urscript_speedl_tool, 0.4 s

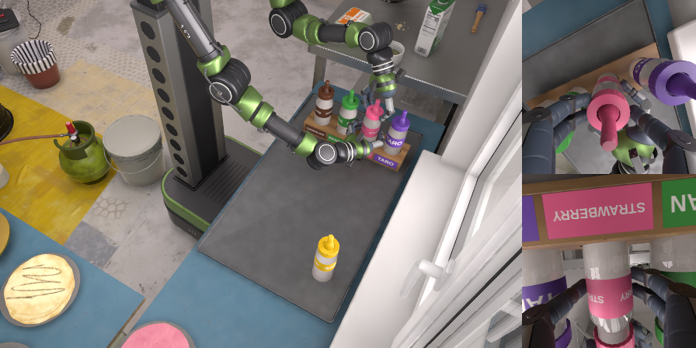R 345 1037 976, 50 20 84, -86 0 52, 48, tips 0 -33 145, 12 33 146, -12 33 146. L 349 962 981, 0 100 -1, 49 -1 -87, 46, tips 0 32 145, 12 -30 146, -12 -31 147. Base. Camera 1137, -1 79 61, 100 1 0

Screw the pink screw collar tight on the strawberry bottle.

speedl(in_tool([0.000, 0.000, 0.000, 0.00, 0.00, 0.00]), a=5) # right
rq_move(188) # right
set_thumb([0.000, 0.000, 0.000]) # right
set_index([0.000, 0.000, 0.000]) # right
set_middle([0.000, 0.000, 0.000]) # right
speedl(in_tool([-0.001, -0.002, 0.000, 0.00, 0.00, 0.27]), a=5) # left
rq_move(196) # left
set_thumb([0.000, -0.025, -0.009]) # left
set_index([0.000, 0.021, -0.006]) # left
set_middle([0.000, 0.023, -0.008]) # left
set_base([0.000, 0.000, 0.000])
